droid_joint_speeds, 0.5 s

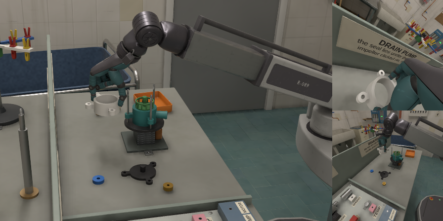R joints -17 111 221 -23 -82 38, 781 162 165, -1 0 -100, 92 -40 -1, 38, tips 15 5 122, 14 83 123, 7 33 70, -8 28 65, -17 31 57. Torso joints 474. Base. Camera 734 1309 667, -9 -90 -42, -100 8 4

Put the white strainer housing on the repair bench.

[-0.01, -0.31, -0.029, -0.03, 0.28, 0.13, 0.76, -0.002, -0.001, 0.000, 0.000, 0.000, 0.000, 0.000, 0.000, 0.000, -0.002, 0.002, -0.001, 0.001, 0.000, -0.002, 0.000, 0.000, 0.000, 0.000]
